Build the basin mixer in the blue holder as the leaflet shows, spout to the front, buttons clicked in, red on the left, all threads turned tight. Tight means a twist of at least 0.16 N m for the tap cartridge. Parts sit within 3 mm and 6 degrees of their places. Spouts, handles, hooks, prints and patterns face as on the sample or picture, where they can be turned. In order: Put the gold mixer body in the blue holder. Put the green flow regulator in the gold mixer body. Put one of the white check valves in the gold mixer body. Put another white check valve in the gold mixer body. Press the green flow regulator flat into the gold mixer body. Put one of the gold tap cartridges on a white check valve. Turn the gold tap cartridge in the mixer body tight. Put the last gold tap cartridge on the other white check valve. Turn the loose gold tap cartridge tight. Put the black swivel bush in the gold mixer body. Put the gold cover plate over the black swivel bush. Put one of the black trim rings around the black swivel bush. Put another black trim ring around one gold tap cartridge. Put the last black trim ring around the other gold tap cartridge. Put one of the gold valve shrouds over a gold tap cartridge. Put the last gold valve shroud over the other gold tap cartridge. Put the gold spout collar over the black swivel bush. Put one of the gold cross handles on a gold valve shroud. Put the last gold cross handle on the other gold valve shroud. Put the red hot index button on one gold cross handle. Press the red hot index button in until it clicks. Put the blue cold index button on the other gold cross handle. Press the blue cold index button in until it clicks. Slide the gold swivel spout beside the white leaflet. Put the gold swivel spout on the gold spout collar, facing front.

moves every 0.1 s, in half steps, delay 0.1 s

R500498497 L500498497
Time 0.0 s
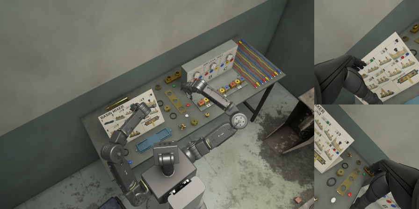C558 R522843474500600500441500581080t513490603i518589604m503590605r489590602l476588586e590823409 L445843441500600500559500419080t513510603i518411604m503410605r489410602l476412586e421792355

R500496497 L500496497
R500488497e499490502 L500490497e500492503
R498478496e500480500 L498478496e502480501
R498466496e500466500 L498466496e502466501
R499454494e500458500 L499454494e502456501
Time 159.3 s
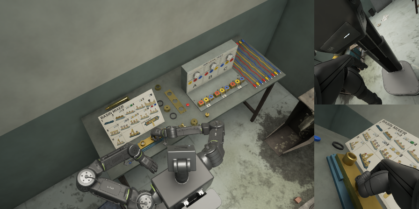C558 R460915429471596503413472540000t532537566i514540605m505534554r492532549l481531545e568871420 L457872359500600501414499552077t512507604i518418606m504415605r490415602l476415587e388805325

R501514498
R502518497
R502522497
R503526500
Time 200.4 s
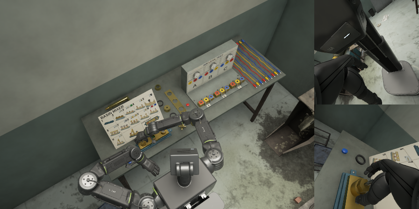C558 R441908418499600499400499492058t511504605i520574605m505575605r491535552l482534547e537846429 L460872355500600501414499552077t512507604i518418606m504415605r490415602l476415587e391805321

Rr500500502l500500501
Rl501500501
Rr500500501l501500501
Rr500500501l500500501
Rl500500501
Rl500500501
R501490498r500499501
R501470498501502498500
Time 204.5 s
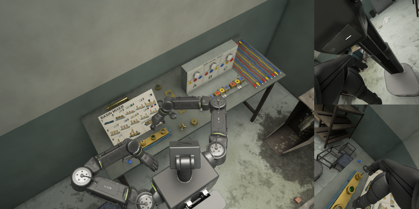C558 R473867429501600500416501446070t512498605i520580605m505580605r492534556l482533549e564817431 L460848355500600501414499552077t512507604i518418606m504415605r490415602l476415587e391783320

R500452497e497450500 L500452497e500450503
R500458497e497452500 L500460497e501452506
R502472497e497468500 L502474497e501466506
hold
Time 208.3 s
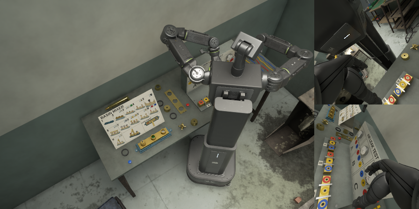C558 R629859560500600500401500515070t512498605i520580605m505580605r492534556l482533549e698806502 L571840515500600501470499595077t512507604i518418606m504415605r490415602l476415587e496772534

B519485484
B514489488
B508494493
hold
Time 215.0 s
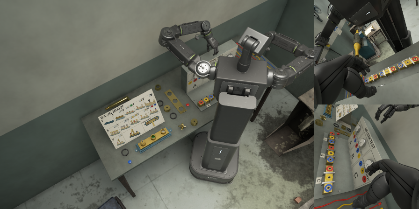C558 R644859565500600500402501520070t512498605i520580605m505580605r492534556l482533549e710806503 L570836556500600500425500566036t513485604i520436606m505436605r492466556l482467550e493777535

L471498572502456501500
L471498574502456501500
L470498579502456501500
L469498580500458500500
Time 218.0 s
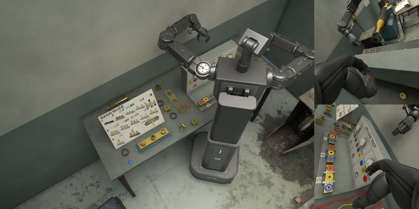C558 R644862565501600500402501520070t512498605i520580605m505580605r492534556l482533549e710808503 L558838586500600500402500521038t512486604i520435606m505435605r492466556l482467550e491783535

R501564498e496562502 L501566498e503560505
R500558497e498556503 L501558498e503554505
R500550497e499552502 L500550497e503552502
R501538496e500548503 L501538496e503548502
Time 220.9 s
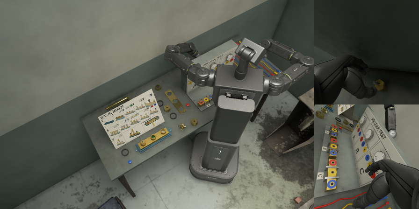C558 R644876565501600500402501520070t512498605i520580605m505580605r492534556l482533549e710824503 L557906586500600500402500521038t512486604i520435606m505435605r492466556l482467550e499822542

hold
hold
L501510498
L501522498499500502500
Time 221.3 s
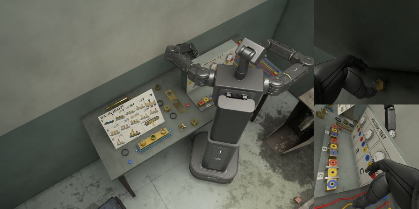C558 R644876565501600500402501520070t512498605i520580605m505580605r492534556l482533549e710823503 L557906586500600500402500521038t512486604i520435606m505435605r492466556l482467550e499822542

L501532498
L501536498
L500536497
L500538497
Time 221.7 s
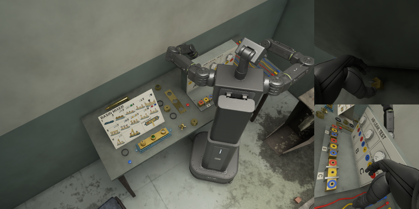C558 R644876565501600500402501520070t512498605i520580605m505580605r492534556l482533549e710823503 L558911586499600499402499521038t512486604i520435606m505435605r492466556l482467550e501825543

L500536497
L500532497
L500522497
hold
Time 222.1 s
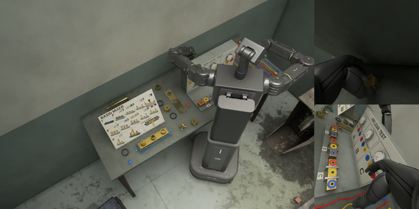C558 R644876565501600500402501520070t512498605i520580605m505580605r492534556l482533549e710823503 L558918586499600500402499521038t512486604i520435606m505435605r492466556l482467550e503830544

hold
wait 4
L500498500
hold
L501498498500502500500
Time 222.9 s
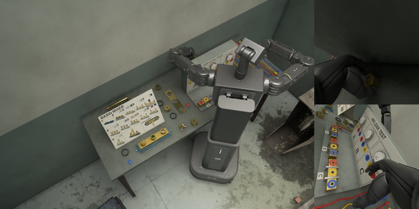C558 R644876565501600500402501520070t512498605i520580605m505580605r492534556l482533549e710823503 L558919586499600500402499521038t512486604i520435606m505435605r492466556l482467550e504831544

hold
L500498497
hold
Lt500495500i500505500m500505500
hold
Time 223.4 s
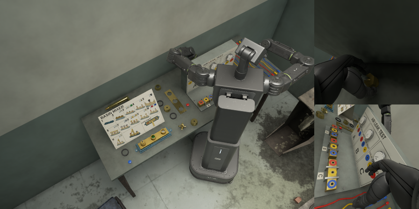C558 R644876565501600500402501520070t512498605i520580605m505580605r492534556l482533549e710823503 L558919586499600500402499522038t512486604i520435606m505435605r492466556l482467550e504831544

Li500506500m500505500
Lt500496500i500506500m500505500
Li500506500m500505500
Lt500496500i500506500m500505500
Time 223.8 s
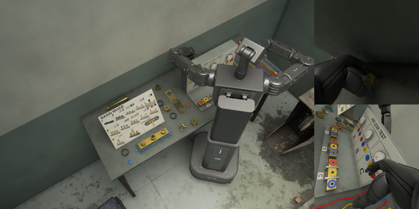C558 R644876565501600500402501520070t512498605i520580605m505580605r492534556l482533549e710823503 L557919586499600500402499522026t513481604i520443606m505441605r492466556l482467550e504831544

Lt500501500m500501500
Lt501489498i499505498m500504498r500500499
Lt502478493i499510496m500509496r500500497l500500498
Lt503469489i498513495m499513495
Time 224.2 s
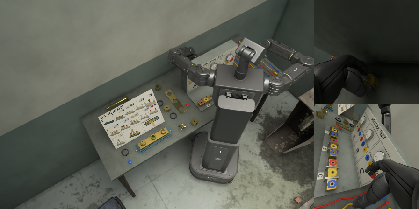C558 R644876565501600500402501520070t512498605i520580605m505580605r492534556l482533549e710823503 L557919586499600500402499522023t512481604i520446605m505444605r492466555l482467550e504831544

L501500498t503471489i498514495m499512495l501500498
Li497516495m499513495r500500498l501499498
Lr500500498
L500500497t505473490i498517494r500500498l500500498
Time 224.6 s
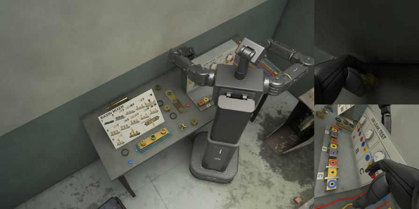C558 R644876565501600500402501520070t512498605i520580605m505580605r492534556l482533549e710823503 L558919586499600500402499522020t512478604i520445605m504445605r492466553l482467547e504831544

R501500498
L500502497r500500498l500500498
hold
hold
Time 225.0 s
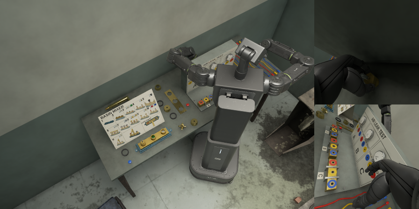C558 R644876565501600500402501520070t512498605i520580605m505580605r492534556l482533549e710823503 L558919586499600500402499522019t512478604i522446606m504446604r492466551l482467545e504831544

L501492496t504472489r500499498l500499499
L501482496
L500464497
L500446497e486464499
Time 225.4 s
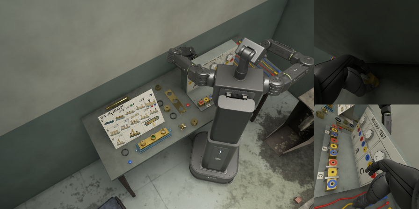C558 R644876565501600500402501520070t512498605i520580605m505580605r492534556l482533549e710823503 L558918586499600500402499522019t511478604i522446606m504446605r492465548l482465544e504830544

L500432497e483456499
L501422498
L501418498t506472489i495517493r500499499l500499499
L501416498
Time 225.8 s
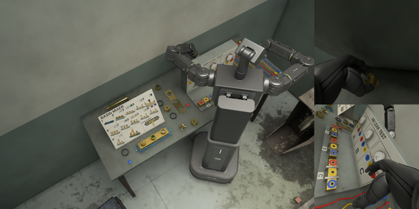C558 R644876565501600500402501520070t512498605i520580605m505580605r492534556l482533549e710824503 L558907586499600500402499522019t511478604i522446606m504446605r492465548l482465543e500824543

L501418498
L500418497e483460489
L501418496e488460493
L501418496
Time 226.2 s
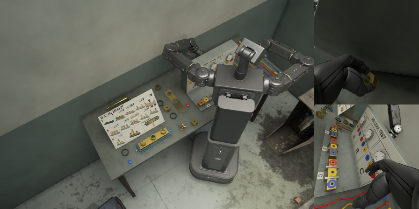C558 R644876565501600500402501520070t512498605i520580605m505580605r492534556l482533549e710824503 L558893586499600500402499522019t513478604i520445606m504447604r492465547l482464543e496817541

L502418497500500500500
L501418498
L501418498
L501418498
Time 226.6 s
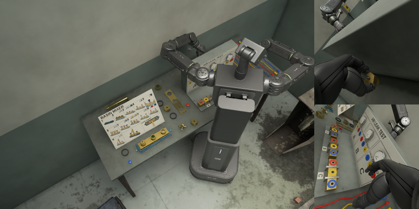C558 R644876565501600500402501520070t512498605i520580605m505580605r492534556l482533549e710823503 L558879586499600500402499522019t513478604i520445606m504447604r492464547l482464543e493811539

L500418497e497470495
L501418498t503473489i497519493m501510496r500499500e496468492
L502426497e500474497
L502438497e501480498
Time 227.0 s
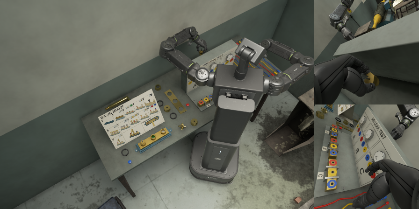C558 R644876565501600500402501520070t512498605i520580605m505580605r492534556l482533549e710824503 L558866586499600500402499522019t513478604i520445606m504447604r492464547l482464543e492806537

L501458496e501484498
hold
R500498497
Lt502473490
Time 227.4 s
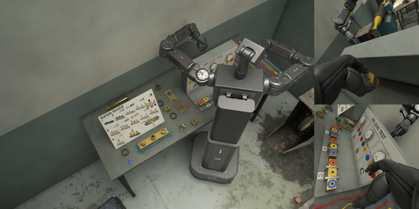C558 R644876565501600500402501520070t512498605i520580605m505580605r492534556l482533549e710824503 L558858586499600500402499522019t513478604i519445606m504447605r492464547l482464543e491803536

hold
hold
hold
hold
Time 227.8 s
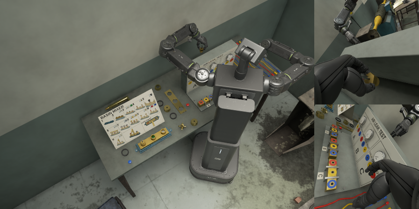C558 R644876565501600500402501520070t512498605i520580605m505580605r492534556l482533549e710824503 L558858586499600500402499522019t513478604i519445606m504447605r492464547l482464543e491803536

hold
L501500496
Lt501473490
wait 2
L501496498
R500490497e498490503 L501488498e503492502
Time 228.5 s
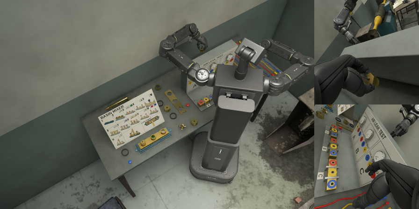C558 R644876565501600500402501520070t512498605i520580605m505580605r492534556l482533549e710824503 L558859586499600500402499522019t511478604i519445606m504446605r492464547l482464543e491803536

R500472497e498474503 L501472498e503476502
R500452497e499458502 L500452497e503460502
R501442496e499452502 L500440497e502450501
R501440496e499448502 L501438496e503448502
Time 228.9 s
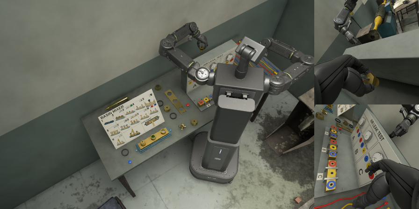C558 R644874565501600500402501520070t512498605i520580605m505580605r492534556l482533549e710820503 L558856586499600500402499522019t510478604i519445606m504446605r492464547l482464543e491799536

R501446498e498450503 L501444496e503448502
R501448498e498450503 L501448496e503450502
R501454498e498454503 L501454498e505452504
R500466497e498460503 L501464498t505473489e503458505
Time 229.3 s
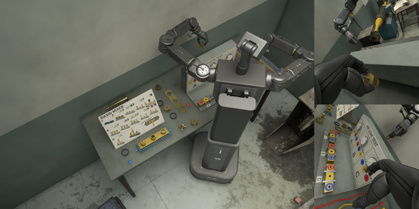C558 R644864565501600500402501520070t512498605i520580605m505580605r492534556l482533549e710811503 L558846586499600500402499522019t510478604i519445606m504446605r492464547l482464543e491790535

Le505476507
hold
L500498497
hold
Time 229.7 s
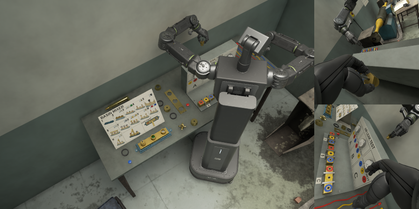C558 R644859565501600500402501520070t512498605i520580605m505580605r492534556l482533549e710806503 L558841586499600500402499522019t511478604i519445606m504446605r492464547l482464543e491785536

hold
hold
R509480495 L512498482
R519462492 L526498464
R537438489 L545498441500502500500
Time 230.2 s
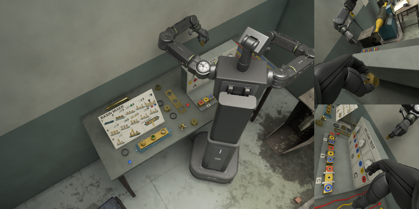C558 R645857565501600500402501520070t512498605i520580605m505580605r492534556l482533549e710806503 L559841585499600500402499522019t511478604i519445606m504446605r492464547l482464543e491785536

R554422484 L557496425e498488496
R571410482 L567496416498504499500
R577404480 L570496413
R577404480 L570498413498504499500
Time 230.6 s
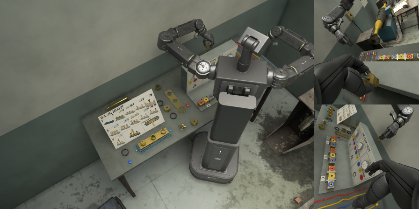C558 R654844563500600500402500520070t512498605i520580605m505580605r492534556l482533549e714801498 L568841573499600500403499523019t511478604i519445606m504446605r492464547l482464543e490784535

R573410482 L569498414
R561426485500500500500e514470473 L569498414498504499500e523482519
R546444488e509470482 L567498413498504499500e531476522
R526466493e503478493 L567498413498504499500
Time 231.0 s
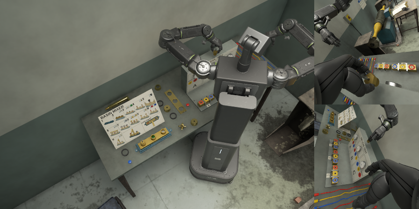C558 R666830560500600500402500520070t512498605i520580605m505580605r492534556l482533549e718796491 L581841558499600499403499525019t511478604i519445606m504446605r492464547l482464543e492782536

R512484494e500488500 L566498414
L556498427
L545498441498502499500
L526498464
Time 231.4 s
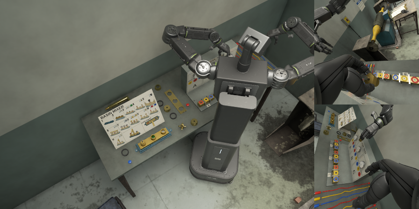C558 R668827560500600500402500520070t512498605i520580605m505580605r492534556l482533549e718793489 L591841545499600499403499526019t511478604i519445606m504446605r492464547l482464543e499777540

L512498482
hold
hold
hold
hold
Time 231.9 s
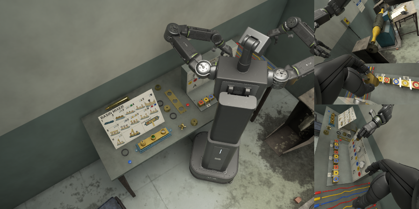C558 R668827560500600500402500520070t512498605i520580605m505580605r492534556l482533549e718793489 L594841542500600499404500527019t511478604i519445606m504446605r492464547l482464543e502776542

hold
R497498498 L498498499
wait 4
B500501503
B500502510
B500503518
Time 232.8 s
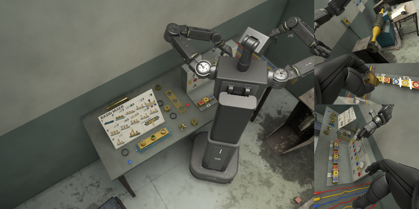C558 R668827560500600500402500520070t512498605i520580605m505580605r492534556l482533549e718793490 L594840542500600498404500527019t511478604i519445606m504446605r492464547l482464543e501776542

B500504525
B499505531
B499506538
B499508545
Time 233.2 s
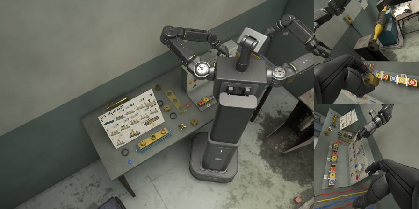C558 R661827564500600500401500515070t512498605i520580605m505580605r492534556l482533549e714793498 L588840542500600498402500521019t511478604i519445606m504446605r492464547l482464543e494776536

B500509552
B499510558
B499510563
B499511567
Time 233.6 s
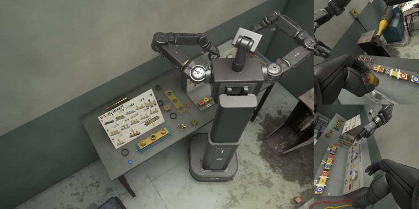C558 R639827574500600500400500499070t512498605i520580605m505580605r492534556l482533549e703793516 L570840541500600498400500506019t511478604i519445606m504446605r492464547l482464543e480776521

B499512572
L498498496 B498513577
B498513580
B498514583
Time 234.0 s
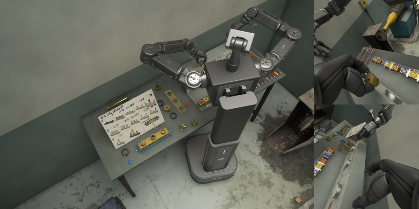C558 R608827581500600500402500479070t512498605i520580605m505580605r492534556l482533549e683793537 L548841535500600498401500485019t511478604i519445606m504446605r492464547l482464543e463776497

B499514585
B499514587
B498514588
B498515589
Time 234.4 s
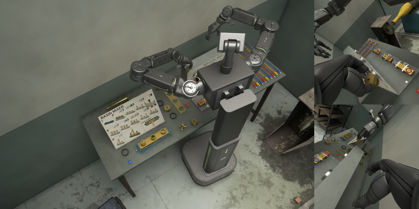C558 R570827581500600500410500456070t512498605i520580605m505580605r492534556l482533549e654793557 L523840522501600499408500462019t511478604i519445606m504446605r492464547l482464543e450776465

B498515588
B498515588
B498515586
B499514585
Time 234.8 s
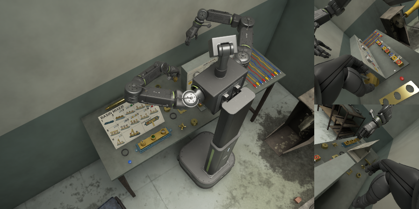C558 R533827572500600500425500434070t512498605i520580605m505580605r492534556l482533549e619793569 L502840502501600499420500440019t511478604i519445606m504446605r492464547l482464543e446776428

B499513582
B498513579
B498513574
B499512570
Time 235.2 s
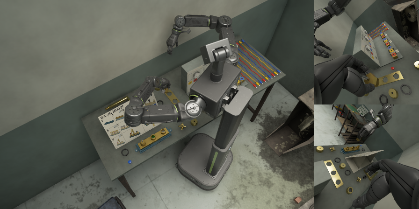C558 R500827554500600500442500418070t512498605i520580605m505580605r492534556l482533549e585793572 L487841479501600499437500422019t511478604i519445606m504446605r492464547l482464543e450776395

B499511566
B499510561
B499509555
B499508549
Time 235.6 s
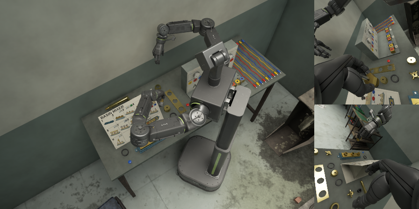C558 R478827535500600500459500409070t512498605i520580605m505580605r492534556l482533549e557793569 L479841458502600500453500412019t511478604i519445606m504446605r492464547l482464543e460776368

B499507543
B500506536
B500505529
B500504522
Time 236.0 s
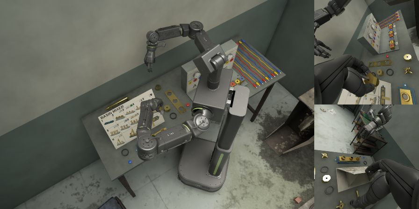C558 R465827520500600500471500404070t512498605i520580605m505580605r492534556l482533549e540793564 L476840444502600500465500406019t511478604i519445606m504446605r492464547l482464543e468776353

B500502515
B500501507
hold
hold
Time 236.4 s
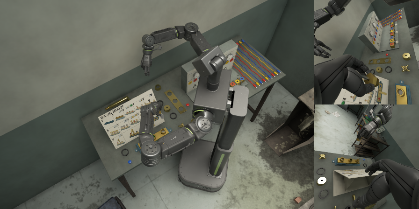C558 R461827514500600500476500403070t512498605i520580605m505580605r492534556l482533549e533793562 L476841439502600500469500405019t511478604i519445606m504446605r492464547l482464543e472776347

hold
hold
hold
R502500497 L502500497
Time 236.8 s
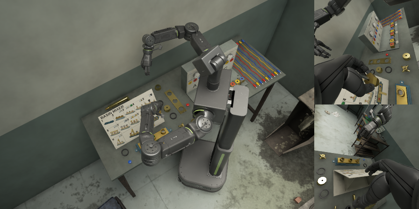C558 R461827514500600500476500403070t512498605i520580605m505580605r492534556l482533549e534793562 L476840439501600500469500405019t511478604i519445606m504446605r492464547l482464543e472776347

R502512497e496514499 L503512500e499514502
R503528500e496530499 L503528500e499532502
R503548500e496548499 L503548500e499548502
R503558500e498558499 L501558498e499558502
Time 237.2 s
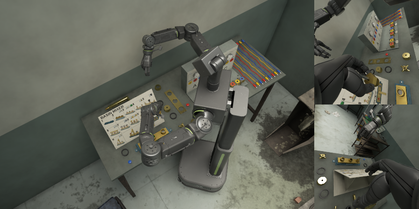C558 R461829514500600500476500403070t512498605i520580605m505580605r492534556l482533549e534795562 L476843439501600500469500405019t511478604i519445606m504446605r492464547l482464543e472778347

R501562498e498560499 L501562498e499560502
R501554498e496558499 L501554498e500558500
R501540498e496548499 L504540498e500548500
L504520498
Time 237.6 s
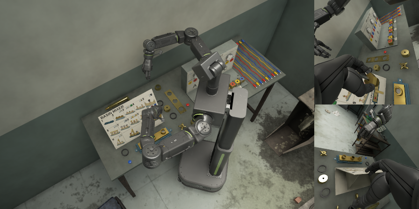C558 R461839514500600500476500403070t512498605i520580605m505580605r492534556l482533549e534804562 L476853439502600500469500405019t511478604i519445606m504446605r492464547l482464543e472788347

R504506498
R504500498
hold
hold
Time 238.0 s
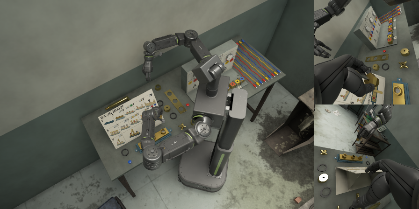C558 R461842514500600500476500403070t512498605i520580605m505580605r492534556l482533549e534808562 L476856439501600500469500405019t511478604i519445606m504446605r492464547l482464543e472791347

L503520500
L504544498
L507572498
L508588499e480532522
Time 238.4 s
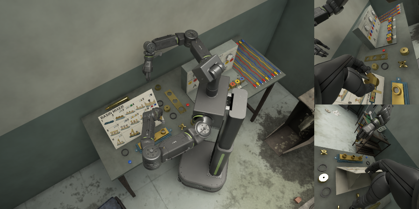C558 R461842514500600500476500403070t512498605i520580605m505580605r492534556l482533549e534808562 L476860439502600500469500405019t511478604i519445606m504446605r492464547l482464543e471792348

L508598499e477542525
L508600499e478556524
L508602499499498502500e481570518
L510602498e486582514
